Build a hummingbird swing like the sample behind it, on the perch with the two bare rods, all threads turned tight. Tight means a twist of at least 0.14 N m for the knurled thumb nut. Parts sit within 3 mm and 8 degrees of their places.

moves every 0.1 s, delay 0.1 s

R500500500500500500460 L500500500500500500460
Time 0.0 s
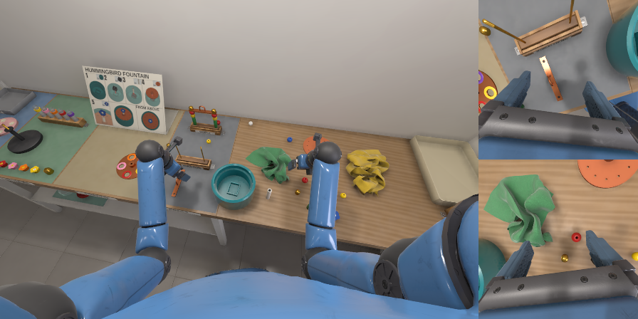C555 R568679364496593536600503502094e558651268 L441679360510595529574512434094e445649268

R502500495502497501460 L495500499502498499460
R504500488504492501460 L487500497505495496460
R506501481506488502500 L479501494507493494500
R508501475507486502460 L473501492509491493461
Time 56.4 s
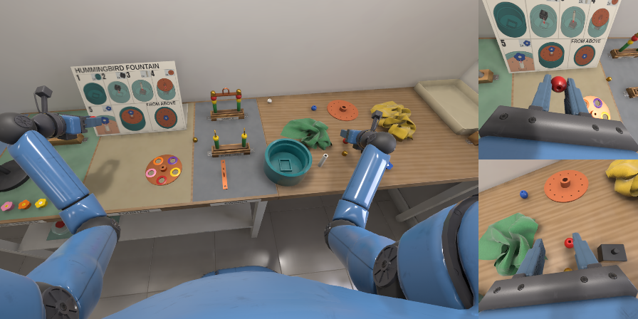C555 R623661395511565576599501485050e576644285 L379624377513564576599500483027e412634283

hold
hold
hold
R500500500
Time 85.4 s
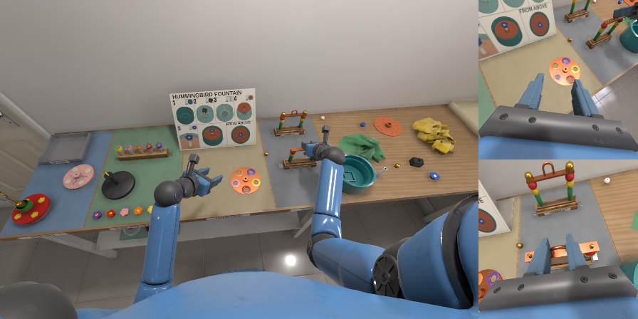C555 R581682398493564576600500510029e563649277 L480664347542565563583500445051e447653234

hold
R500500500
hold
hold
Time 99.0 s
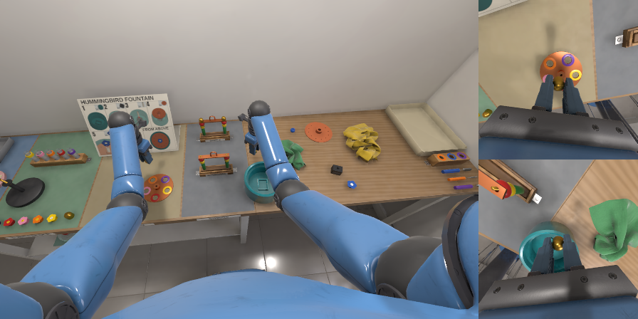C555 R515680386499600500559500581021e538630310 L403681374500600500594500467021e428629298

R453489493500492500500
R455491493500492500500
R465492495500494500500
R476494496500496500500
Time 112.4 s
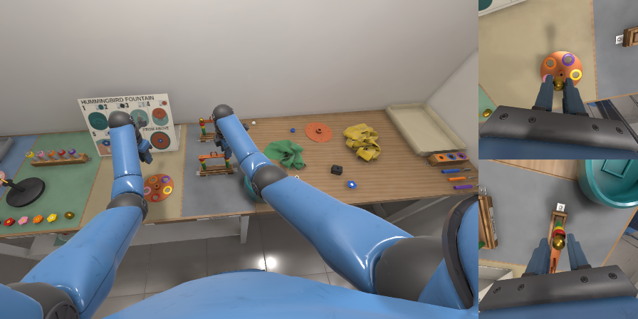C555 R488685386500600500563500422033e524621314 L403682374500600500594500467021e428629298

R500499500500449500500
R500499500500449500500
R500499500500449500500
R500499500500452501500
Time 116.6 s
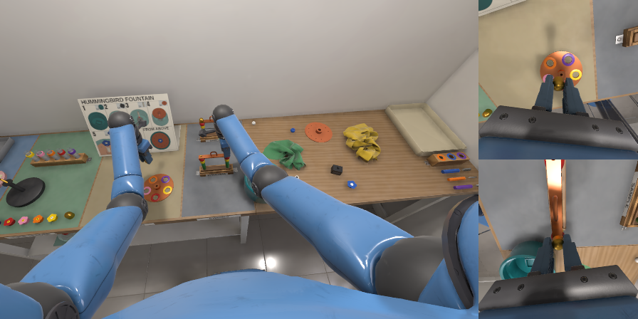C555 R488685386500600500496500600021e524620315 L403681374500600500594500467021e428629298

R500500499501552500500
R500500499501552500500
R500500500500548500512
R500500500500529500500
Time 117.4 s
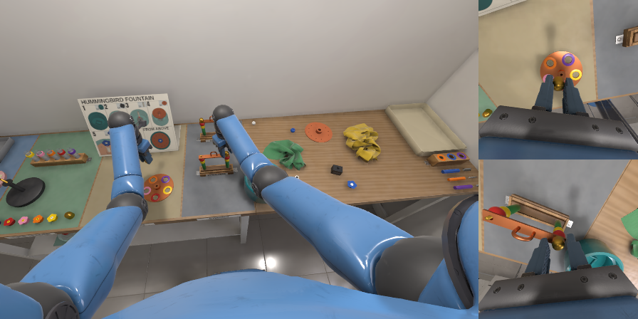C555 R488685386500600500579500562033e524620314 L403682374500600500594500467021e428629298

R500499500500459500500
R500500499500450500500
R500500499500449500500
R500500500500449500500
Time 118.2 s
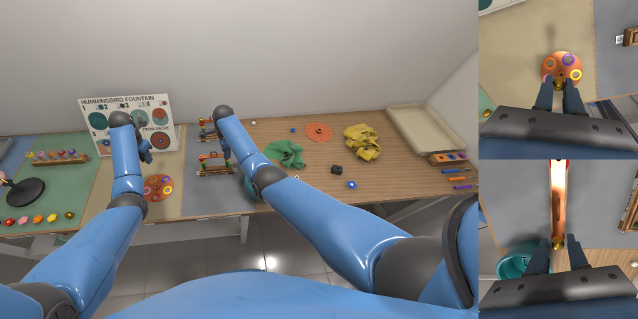C555 R489685386500600500453500588033e524620314 L403682374500600500594500467021e428629298

R500500500500448500500
R500499500500448500500
R500499500500449500500
R500500499500449500500
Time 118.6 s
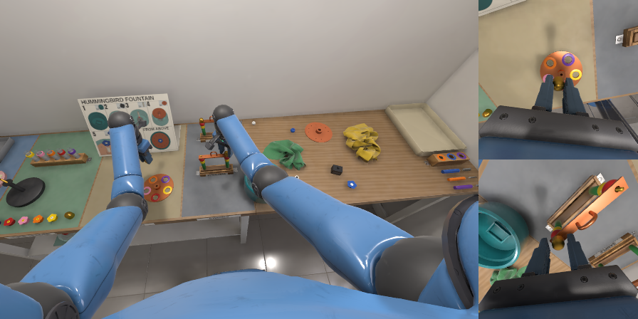C555 R488685386500600500404500529033e524620314 L403682374500600500594500467021e428629298

R500499500501449500500
R500499500501449500500
R500500500500449500500
R500500500500449500500
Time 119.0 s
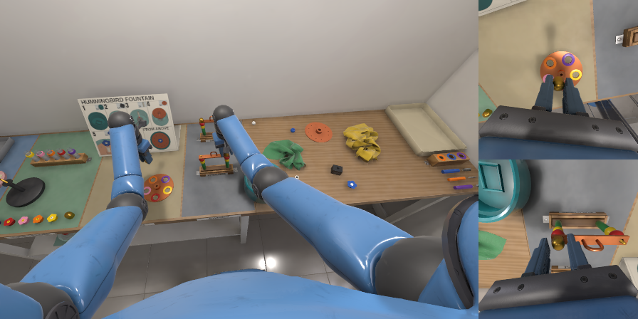C555 R488685386500600500412500453033e524620314 L403681374500600500594500467021e428629298

R500499500500449500500
R500499499500448499500
R501500499500448500500
R501500499500449500500
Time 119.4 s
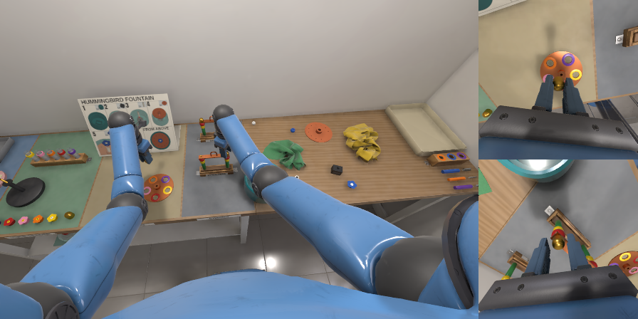C555 R488685386500600500471500404033e524620314 L403682374500600500594500467021e428629298

R500499500501449500500
R500499500501449500500
R500500500500449500500
R500500500500449500500
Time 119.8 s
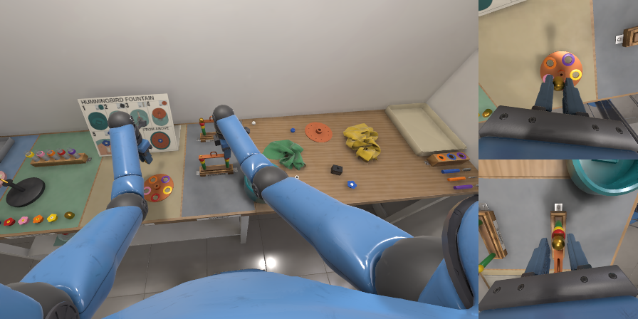C555 R489685386500600500546500411033e524620314 L403681374500600500594500467021e428629298

R500499500500449500500
R500500499500449500500
R500500499500448500500
R500500499500449500500
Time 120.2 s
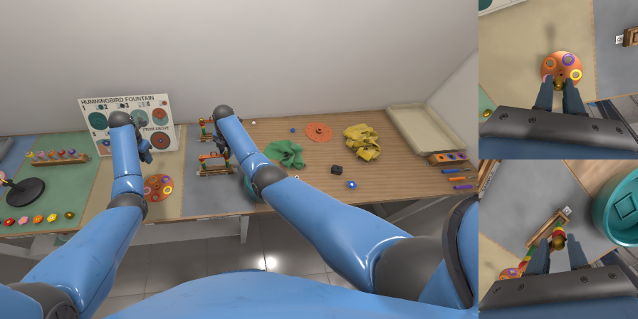C555 R488685386500600500595500470033e524620314 L403682374500600500594500467021e428629298

R500499500501452500500
R500499500501470500500
R500500500500490500500
hold
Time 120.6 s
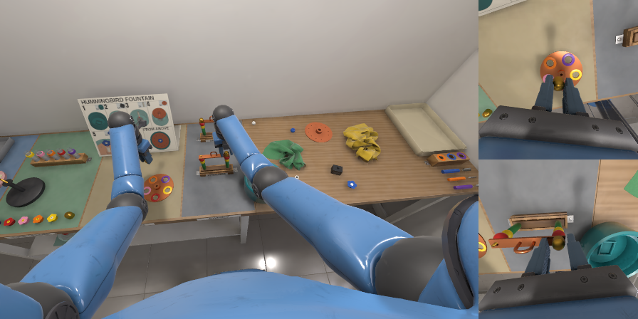C555 R488685386500600500597500526033e524620314 L403681374500600500594500467021e428629298

R501499500500500500467
hold
hold
hold
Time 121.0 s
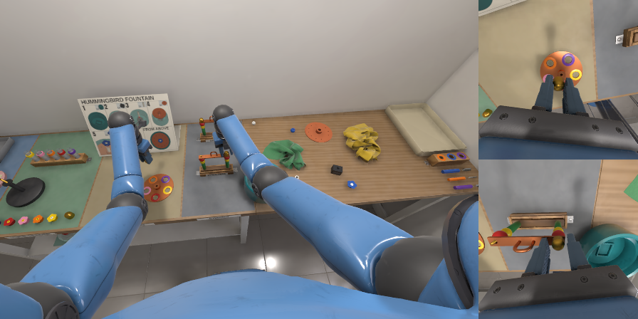C555 R489685386500600500597500526033e524620314 L403682374500600500594500467021e428629298

hold
hold
hold
hold
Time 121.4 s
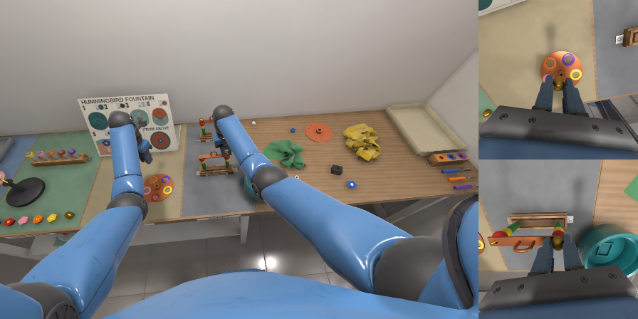C555 R489685386500600500597500526021e524620314 L403682374500600500594500467021e428629298

R500500500500522500500
R500500500500544500500
R500500499500551500500
R500500499500551500500
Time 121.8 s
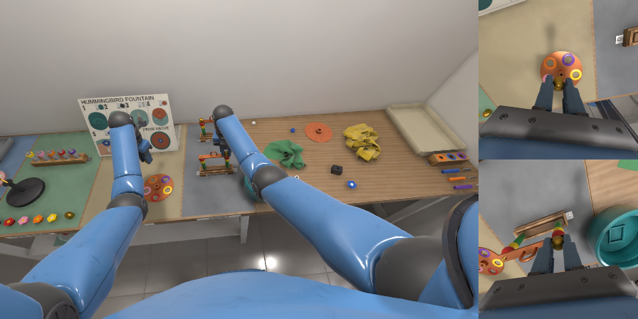C555 R488685386500600500596500474021e524620315 L403681374500600500594500467021e428629298

R500500500500551501500
R500500500500552501500
R500500500500551500500
R500500500500551500500
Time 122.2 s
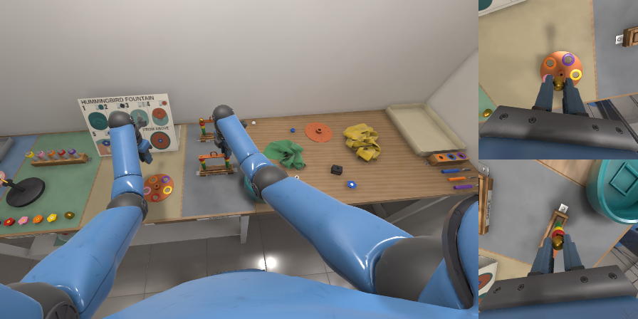C555 R488685386500600500550500413021e524620315 L403681374500600500594500467021e428629298

R500500500500552500500
R500500500500552500500
R500500500500551500500
R500500500500551500500
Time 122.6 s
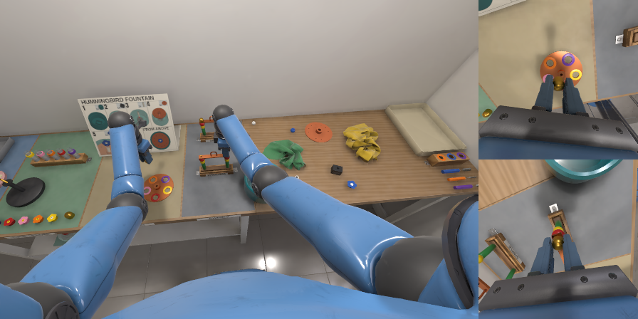C555 R488685386500600500474500403021e524620315 L403681374500600500594500467021e428629298

R500500500500551500500
R500500500500551500500
R500500499500551500500
R500500499500552500500
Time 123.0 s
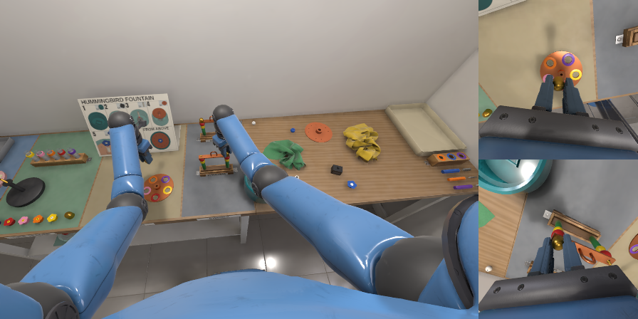C555 R488685386500600500414500450021e524620315 L403681374500600500594500467021e428629298

R500500500500552500500
R500500500500551500500
R500500500500551500500
R500500500500551500500
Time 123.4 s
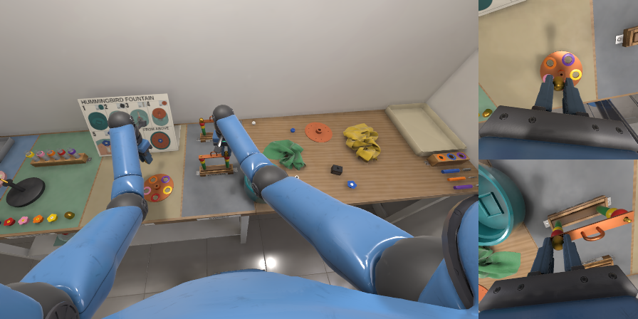C555 R488685386500600500403500526021e524620315 L403681374500600500594500467021e428629298

R500500500500551500500
R500500500500551500500
R500500499500551500500
R500500499500552500500
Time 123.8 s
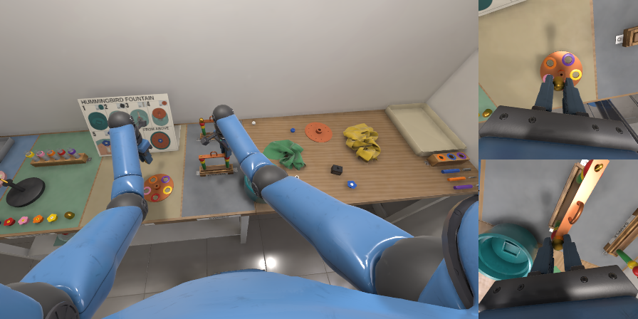C555 R488685386500600500449500586021e524620315 L403681374500600500594500467021e428629298

R500500500500552500500
R500500500500551500500
R500500500500551500500
R500500499500552500500
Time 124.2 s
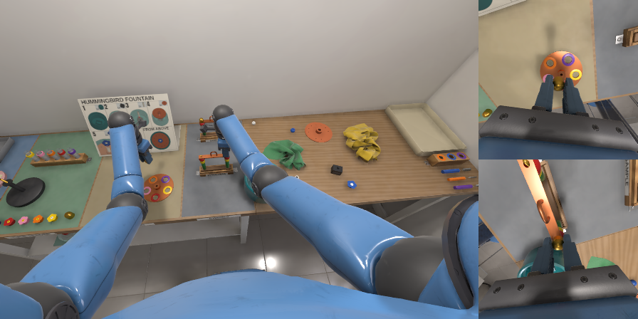C555 R488685386500600500526500597021e524620315 L403681374500600500594500467021e428629298

R500500499500551500500
R500500500500547500512
R500500500500530500500
hold
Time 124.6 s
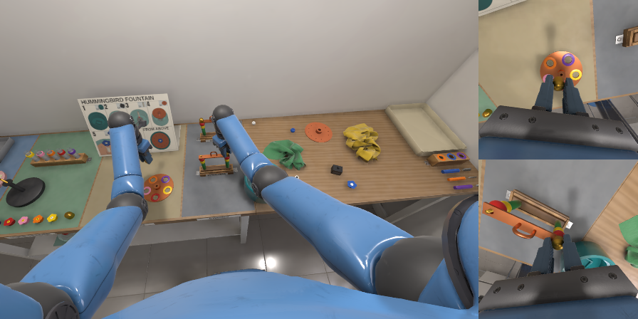C555 R488685386500600500578500562023e524620315 L403681374500600500594500467021e428629298

hold
R500500500500496500500
R500500499500478500500
R500499499500459500500
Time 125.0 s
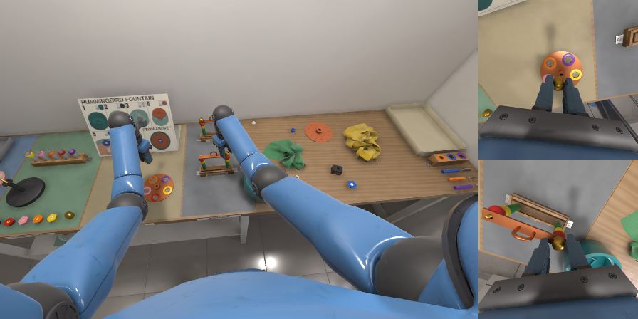C555 R488685386500600500570500572033e524620314 L403682374500600500594500467021e428629298

R500499500500451500500
R500499500500449500500
R501500500500449500500
R501500500500449500500
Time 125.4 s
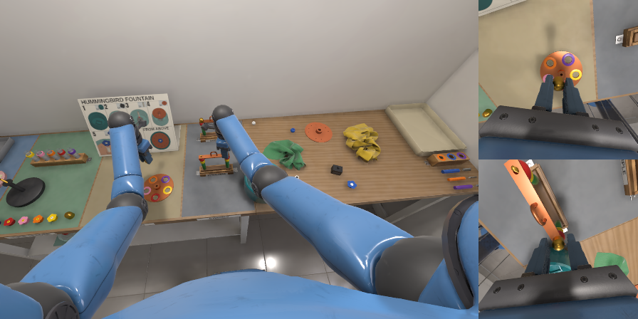C555 R488685386500600500501500600033e524620315 L403681374500600500594500467021e428629298

R500500500500448501500
R500499499500448501500
R500499499500449500500
R500500500500449500500
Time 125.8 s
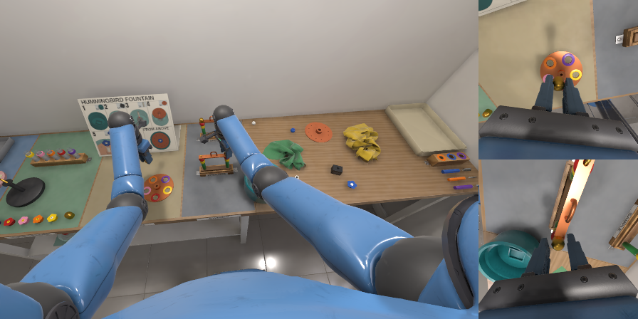C555 R488685386500600500429500571033e524620314 L403682374500600500594500467021e428629298

R500499500500449500500
R500499500500449500500
R500500500500449500500
R500500499501449500500
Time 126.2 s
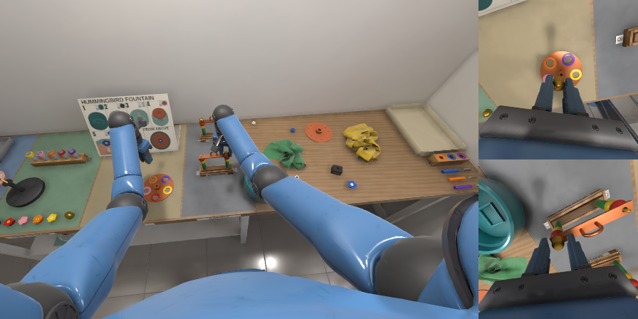C555 R488685386500600500400500501033e524620315 L403682374500600500594500467021e428629298

R500500499501449500500
R500500499500449500500
R500499500500449500500
R501499500500449500500
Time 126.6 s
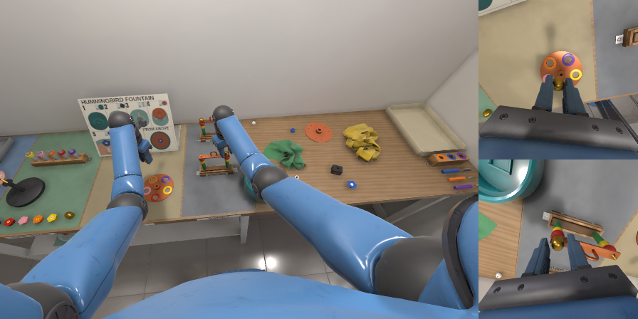C555 R488685386500600500429500430033e524620314 L403681374500600500594500467021e428629298

R501499500500448500500
R500499500500448500500
R500500500500449500500
R500500500501449500500
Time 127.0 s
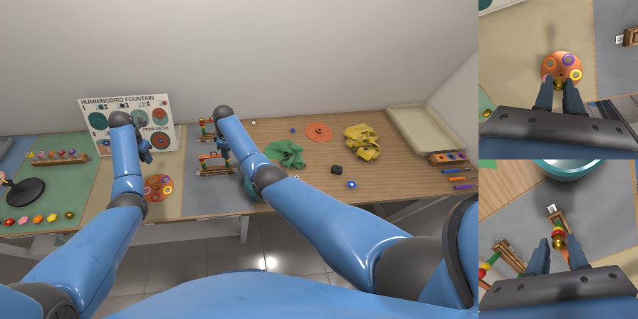C555 R488685386500600499499499400033e524620315 L403682374500600500594500467021e428629298

R500500499501449500500
R500500499500449500500
R500499500500449500500
R500499500500449500500
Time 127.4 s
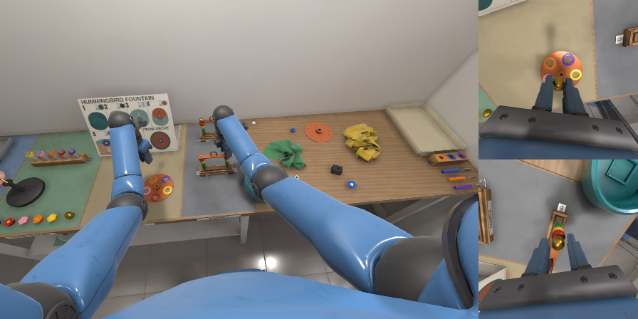C555 R488685386500600500570500429033e524620315 L403681374500600500594500467021e428629298

R500500500500449500500
R500500500500448500500
R500499499501448500500
R500499499501452500500
